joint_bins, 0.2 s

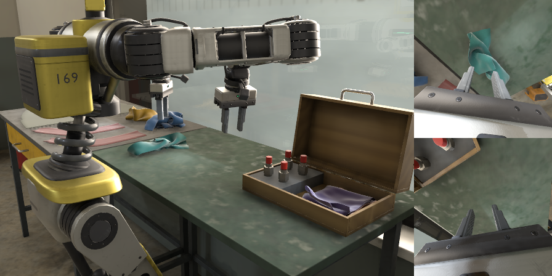R joints 93 32 -102 108 -90 70 1, 410 -58 911, 4 17 -98, -97 26 0, 40. L joints 89 68 -100 110 86 -79 -10, 403 315 885, 0 0 -100, -79 -61 0, 40. Torso joints 402. Base. Camera -343 -896 1207, 59 76 -28, 78 -62 -1

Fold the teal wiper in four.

122 103 130 112 119 120 147 92 126 134 129 129 127 130 145 93 129 128 128 128
